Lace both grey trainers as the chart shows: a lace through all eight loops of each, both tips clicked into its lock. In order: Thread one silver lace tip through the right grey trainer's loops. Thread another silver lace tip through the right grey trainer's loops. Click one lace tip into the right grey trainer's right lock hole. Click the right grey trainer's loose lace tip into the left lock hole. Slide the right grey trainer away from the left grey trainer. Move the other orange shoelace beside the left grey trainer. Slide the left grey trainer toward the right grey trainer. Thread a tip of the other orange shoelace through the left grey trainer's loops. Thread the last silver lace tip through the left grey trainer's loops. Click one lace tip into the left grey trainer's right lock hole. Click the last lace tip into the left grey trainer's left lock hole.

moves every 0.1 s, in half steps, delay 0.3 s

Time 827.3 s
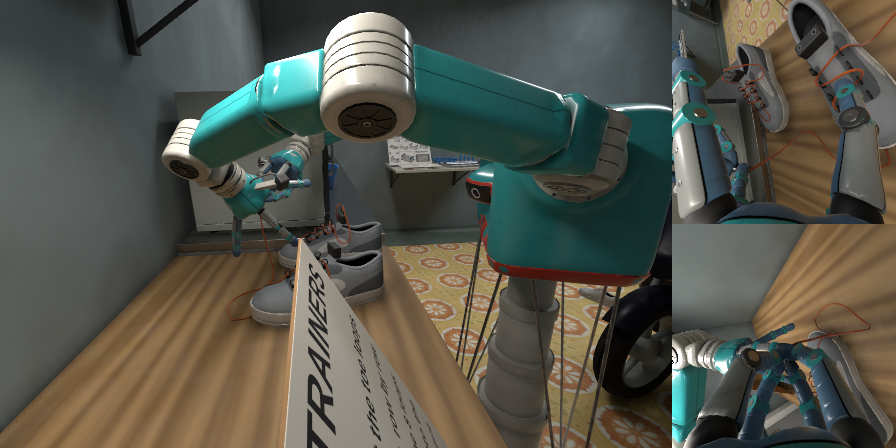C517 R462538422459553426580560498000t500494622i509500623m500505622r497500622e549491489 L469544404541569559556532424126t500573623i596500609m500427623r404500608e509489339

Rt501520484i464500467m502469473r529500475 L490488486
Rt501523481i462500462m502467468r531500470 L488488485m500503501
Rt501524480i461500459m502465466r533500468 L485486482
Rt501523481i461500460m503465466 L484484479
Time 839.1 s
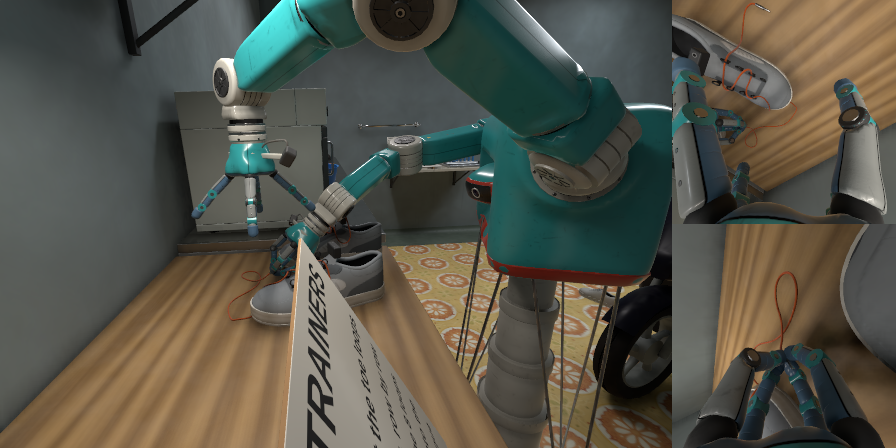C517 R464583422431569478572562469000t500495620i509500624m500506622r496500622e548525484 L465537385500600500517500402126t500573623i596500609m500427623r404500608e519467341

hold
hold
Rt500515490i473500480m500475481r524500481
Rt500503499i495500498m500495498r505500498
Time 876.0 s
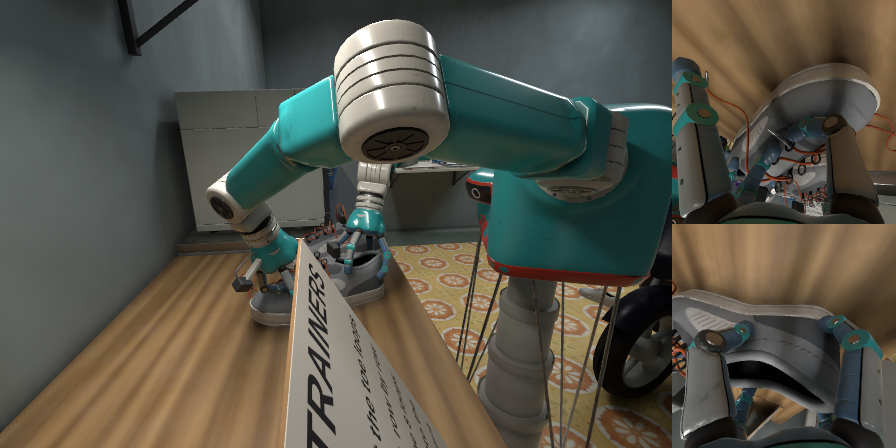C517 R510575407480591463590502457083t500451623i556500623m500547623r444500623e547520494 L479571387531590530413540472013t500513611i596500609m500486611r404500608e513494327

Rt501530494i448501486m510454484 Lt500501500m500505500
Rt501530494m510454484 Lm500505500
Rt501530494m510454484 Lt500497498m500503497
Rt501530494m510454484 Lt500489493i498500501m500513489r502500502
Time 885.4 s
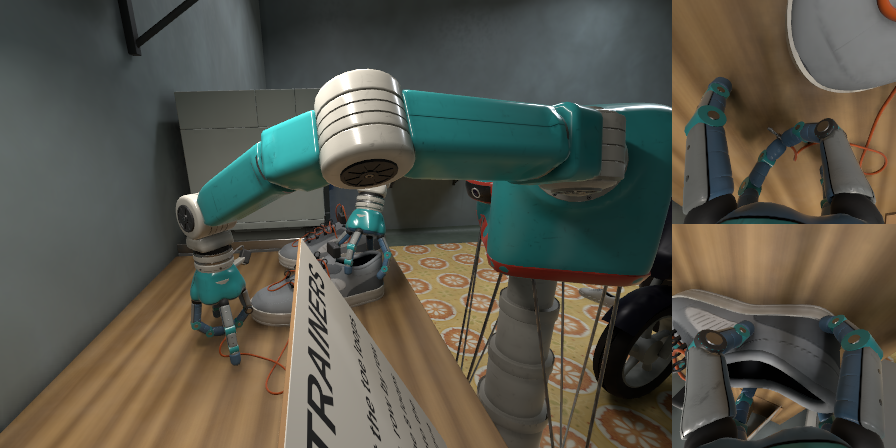C517 R510575407480591464590502457083t500450623i556500623m500547623r444500623e547520494 L450585369500600499586500550000t500506611i574500622m500494611r425500622e508501336

Rt501530494i449501486m510454484r535501495 Lt500503500m500497500
Rt501530494i449501486m510454484r535501495 Lt500504500m500496500
Rt501530494i449501486m510454484r535501495 Lt500506500i503500499m500494500r497500498
Rt501530494i449501486m510454484r535501495 Lt500505500i508500496m500495500r492500496
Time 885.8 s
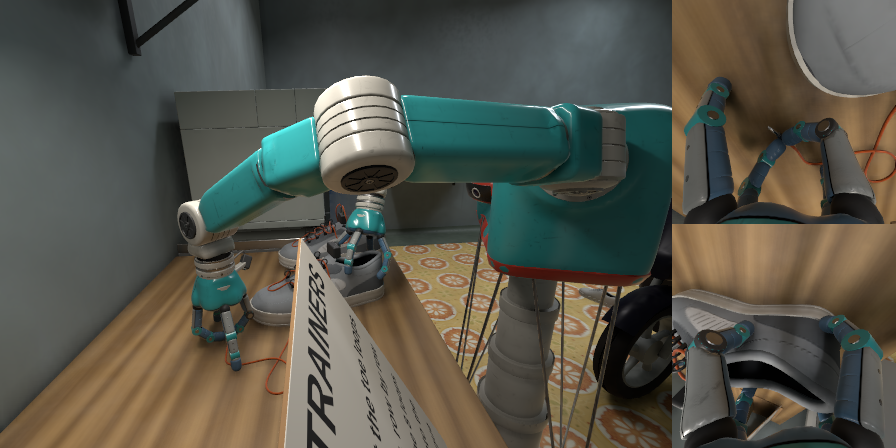C517 R510575407480591464590502457083t500450623i556500623m500547623r444500623e547520494 L450586369500600500586500550001t500507611i575500622m500493611r425500622e508503336

Rt501530494i449501486m510454484r535501495 Li517500490r484500491
Rt501530494i449501486m510454484r535501495 Li520500486r487500492
Rt501530494i449501486m510454484r535501495 L501498498500500500500i516500488r488500492
Rt501530494i449501486m510454484r535501495 L503500497i507500495r493500494
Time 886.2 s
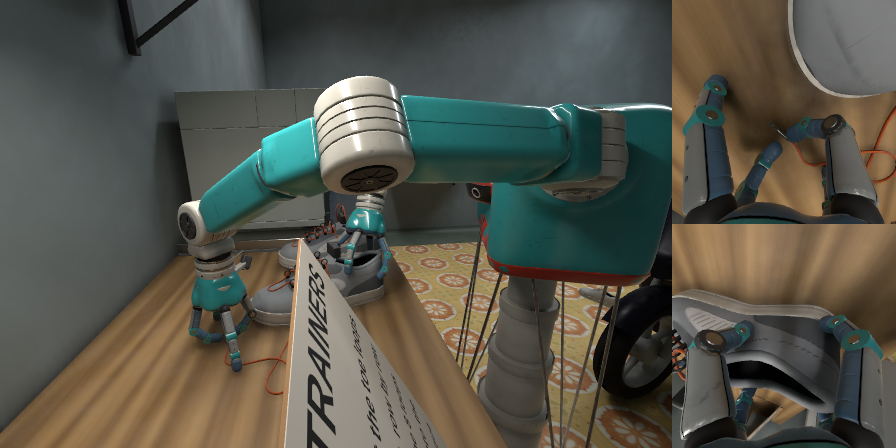C517 R510575407480591464590502457083t500450623i556500623m500547623r444500623e547520494 L450586369500600500586500550013t500513611i580500620m500487611r420500619e508503336

Rt501530494i449501486m510454484r535501495 L507506492r495500496
Rt501530494i449501486m510454484r535501495 L508510490
Rt501530494i449501486m510454484r535501495 L505508493
Rt501530494i449501486m510454484r535501495 L501504498r497500497
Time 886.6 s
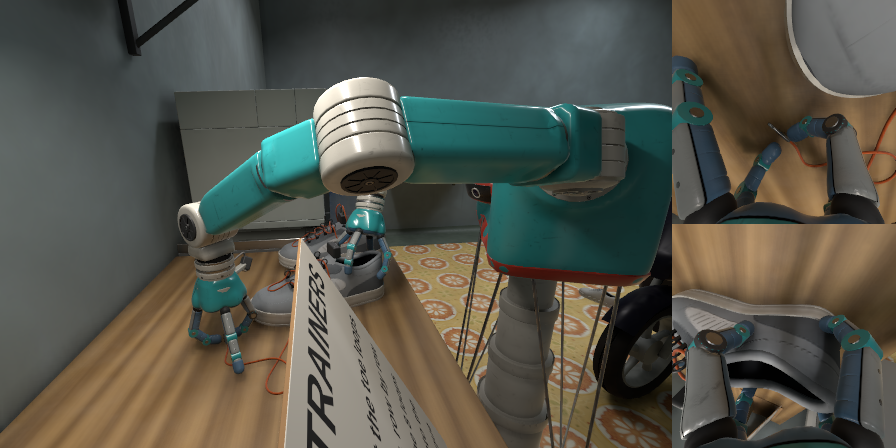C517 R510575407480591464590502457083t500450623i556500623m500547623r444500623e547520494 L451587369500600500586500550014t500514611i597500608m500486611r405500610e508503336

Rt501530494i449501486m510454484r535501495 L501502498
Rt501530494i449501486m510454484r535501495
Rt501530494i449501486m510454484r535501495
Rt501530494i449501486m510454484r535501495 Lm500499501
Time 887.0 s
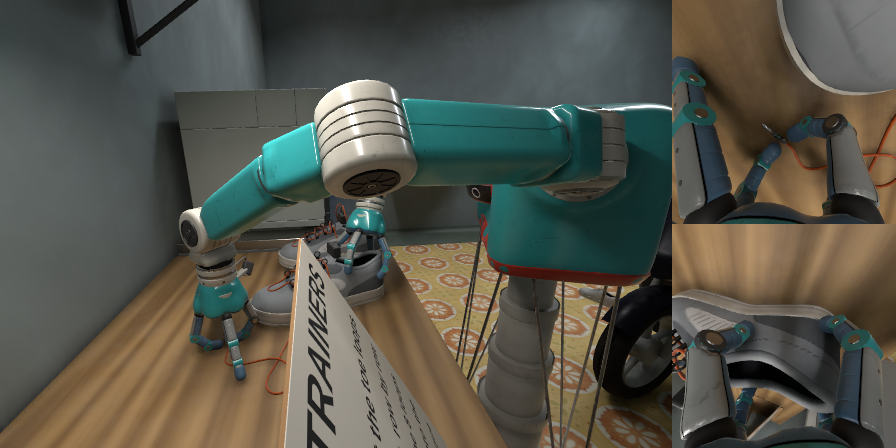C517 R510575407480591464590502457083t500450623i556500623m500547623r444500623e547520494 L451589368500600500586500550014t500514611i596500608m500487611r406500611e508504335

Rt501530494i449501486m510454484r535501495 Lt500496501m500504501
Rt501530494i449501486m510454484r535501495
Rt501530494i449501486m510454484r535501495 Lt500496501m500505501
Rt501530494i449501486m510454484r535501495 Lt500496500m500505500
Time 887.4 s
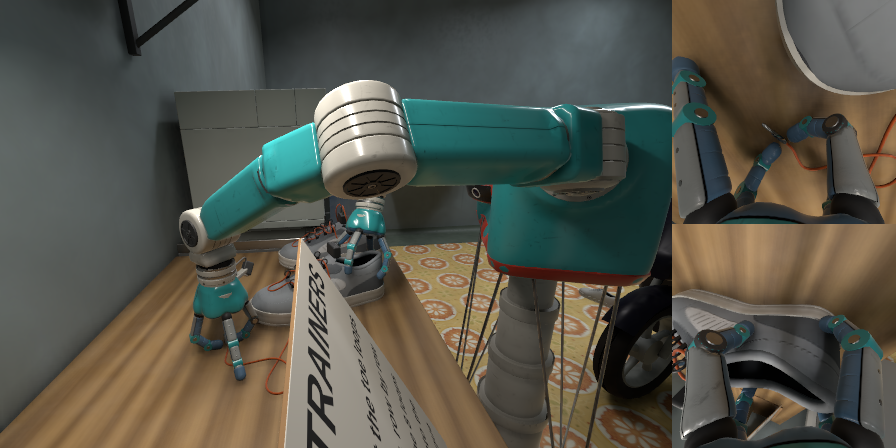C517 R510575407480591464590502457083t500450623i556500623m500547623r444500623e547520494 L451589368500600500586500550014t500513610i596500608m500487611r406500611e508504335

Rt501530494i449501486m510454484r535501495 Lt500496500m500505500
Rt501530494i449501486m510454484r535501495 Lt500496500m500505500
Rt501530494i449501486m510454484r535501495 Lt500497498i499500501m500505497r498500498
Rt501530494i449501486m510454484r535501495 Lt500496498i498500502m500506496r499500499
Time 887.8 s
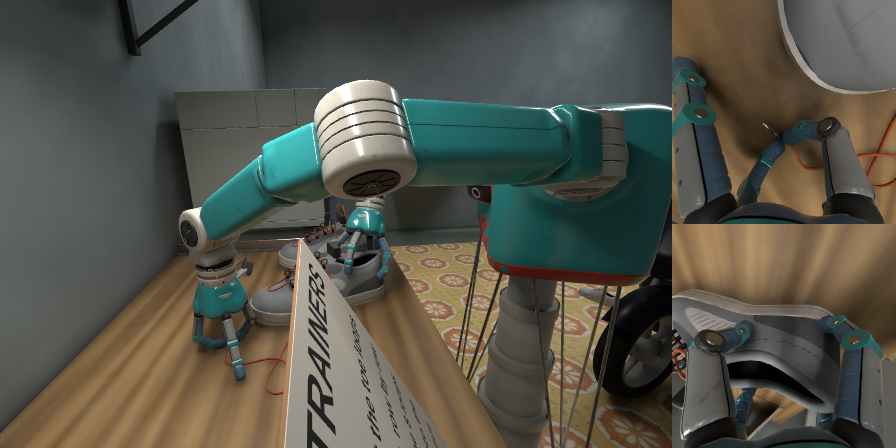C517 R510575407480591464590502457083t500450623i556500623m500547623r444500623e547520494 L451589368500600500586500550002t500508611i596500608m500492611r406500611e508504335

Rt501530494i449501486m510454484r535501495 L502502501t500496497
Rt501530494i449501486m510454484r535501495 L502496501i498500502r500500499
Rt501530494i449501486m510454484r535501495 L503490499
Rt501530494i449501486m510454484r535501495 L503484499
Rt501530494i449501486m510454484r535501495 L502478501
